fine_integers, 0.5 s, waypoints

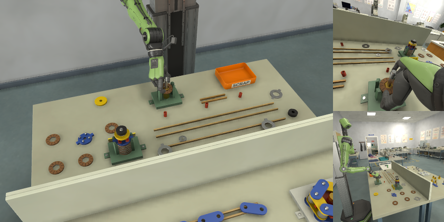R 398 -228 873, 19 30 -94, 81 -58 -2, 31, tips 16 15 108, 16 79 109, 6 45 63, -10 43 57. Base. Camera 1319 -566 1749, -65 24 -72, 35 94 -1
39836,-22768,87339,-26068,-13287,-4578,3121,1630,1536,10840,1578,7851,10894,646,4462,6336,-981,4294,5665,0,0,0

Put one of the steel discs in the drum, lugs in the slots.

39029,-23685,94968,-26534,-12532,-4669,3689,1516,1087,11260,1488,8207,11350,646,4386,7364,-977,4049,6515,1,0,-2
